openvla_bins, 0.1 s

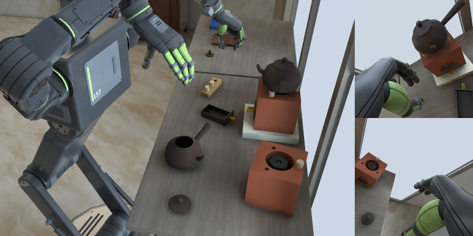R -24 -115 928, 0 79 62, 90 27 -35, 96, tips 15 -12 123, 21 106 124, 4 106 125, -13 107 122, -28 104 102. L 194 -268 1450, 0 78 62, -100 -4 5, 29, tips 15 -25 124, 23 -68 125, 7 -69 125, -10 -40 66, -21 -39 60. Base. Camera 984, 0 -79 -62

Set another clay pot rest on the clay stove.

128 128 128 128 128 128 255 128 128 128 128 128 128 128 128 128 128 128 128 128 128 128 121 127 145 128 128 128 78 128 128 128 128 128 128 128 128 128 128 128 128 128 128 128 128 128 128
